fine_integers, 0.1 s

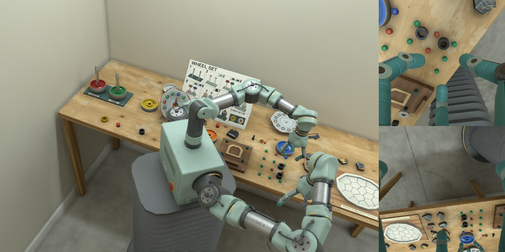R 353 -325 314, 0 0 -100, -17 99 0, 142, tips 0 -82 147, 71 41 147, -71 41 147. L 560 3 175, 0 0 -100, 32 -95 0, 51, tips 0 34 146, 29 -17 146, -29 -17 146. Base. Camera -389 -838 1409, 30 65 -70, 94 -33 10
35257,-32519,31424,-2670,31262,-72,14210,0,-8186,14666,7076,4084,14671,-7072,4080,14673,56050,284,17545,30957,5137,60,5110,0,3406,14616,2894,-1670,14620,-2878,-1651,14609,0,0,0

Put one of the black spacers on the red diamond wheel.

35509,-32795,31243,-2660,31295,-23,14210,0,-8180,14669,7068,4080,14675,-7068,4078,14675,56227,28,17370,30987,5141,18,5103,0,3409,14621,2952,-1691,14601,-2898,-1623,14637,0,0,0
